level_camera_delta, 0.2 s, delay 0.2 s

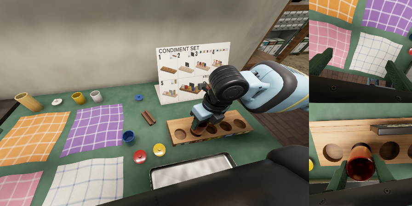R 185 371 214, 1 100 1, 93 -1 36, 50. L -371 183 77, 0 100 -1, 98 0 21, 110. Base. Head -12 48. Camera 463, 0 74 67, 100 0 0

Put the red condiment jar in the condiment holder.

R501507501500500500496 L500500500
